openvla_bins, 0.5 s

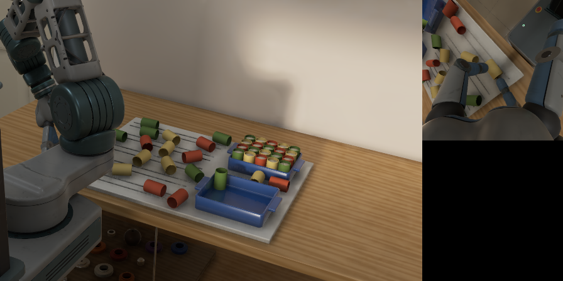R -314 31 1468, 45 88 17, -79 30 53, 32, tips 0 -25 158, 124 0 138, 0 25 158, -124 0 138. Base. Camera 764, 9 -89 -44

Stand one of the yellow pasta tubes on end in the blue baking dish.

137 138 128 128 128 128 48 128 130 128 128 128 128 128 126 128 128 128 128 128 128 128
